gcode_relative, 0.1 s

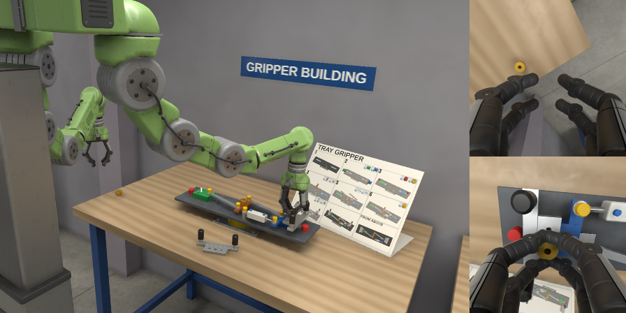R 617 -364 955, 0 0 -100, -12 99 0, 0, tips 19 -6 146, 18 1 145, -18 4 146, -18 -2 145. L 426 401 1011, 0 0 -100, -83 55 0, 23, tips 19 19 146, 18 -19 146, -18 -19 146, -18 18 146. Base. Camera -469 -825 1534, 80 52 -32, 55 -83 4

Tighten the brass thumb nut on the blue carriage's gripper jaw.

T1 G91 G1 X0.0 Y0.1 Z-1.0 A0.0 B0.0 C-11.4 S0.0
